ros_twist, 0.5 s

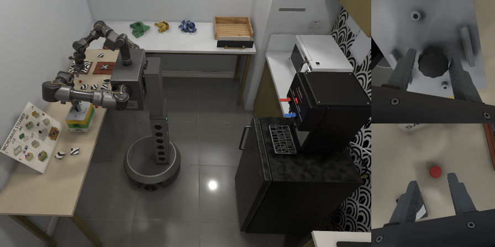R 616 -399 95, 34 -4 -94, -12 -99 0, 40. L 466 84 165, 0 0 -100, 82 -57 0, 47. Base. Camera -354 1400 1522, 1 -65 -76, -100 -2 0

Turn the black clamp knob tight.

right_twist: {linear: {x: 0.000, y: 0.000, z: 0.000}, angular: {x: 0.00, y: 0.00, z: 0.00}}
right_gripper: {position: 0.040}
left_twist: {linear: {x: 0.001, y: -0.001, z: 0.001}, angular: {x: 0.00, y: 0.00, z: 2.03}}
left_gripper: {position: 0.047}
cmd_vel: {linear: {x: 0.000, y: 0.000}, angular: {z: 0.000}}
